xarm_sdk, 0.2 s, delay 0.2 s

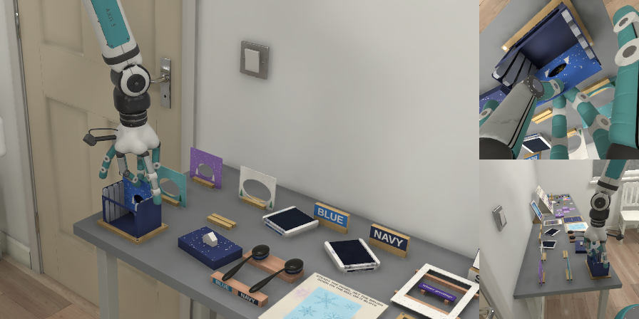R 476 -38 109, 7 2 -100, 98 21 7, 2, tips 0 -4 145, 89 -29 145, 6 10 148, -6 10 148, -90 -30 145. Camera -200 -1191 772, 59 70 -41, 78 -63 4
arm.set_servo_cartesian([476.2, -37.9, 108.6, 175.9, -0.2, 102.1])
arm.set_gripper_position(11)
arm.move_thumb(0.0, -4.0, 144.8)
arm.move_index(89.1, -28.8, 145.5)
arm.move_middle(6.3, 9.6, 148.4)
arm.move_ring(-6.4, 9.6, 148.2)
arm.move_little(-89.9, -29.6, 145.1)

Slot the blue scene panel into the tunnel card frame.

arm.set_servo_cartesian([475.7, -38.0, 90.6, 175.8, -0.2, 102.1])
arm.set_gripper_position(29)
arm.move_thumb(0.0, -6.6, 145.3)
arm.move_index(89.0, -28.8, 145.6)
arm.move_middle(7.3, 11.3, 148.7)
arm.move_ring(-7.0, 11.5, 148.0)
arm.move_little(-89.8, -29.7, 145.2)
